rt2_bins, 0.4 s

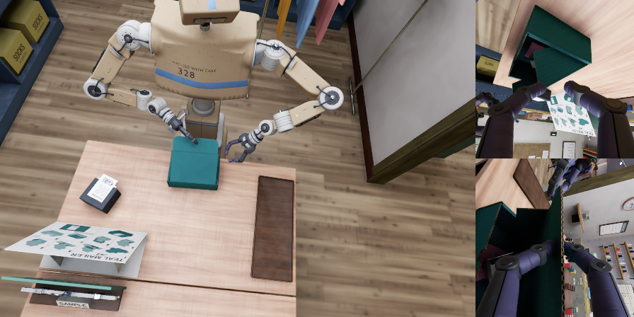R 300 -5 201, 56 80 -23, 37 0 93, 0, tips 0 -6 144, 0 8 146. L 342 157 179, 29 -61 -74, 83 54 -13, 22, tips 0 20 146, 0 -19 146. Base. Camera 887 84 1303, -43 9 -90, -6 99 13

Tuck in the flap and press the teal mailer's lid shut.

0 128 128 128 128 128 128 255 128 128 128 128 128 128 130 129 129 132 125 122 210 128 128 128 128 128 128 128 128 128
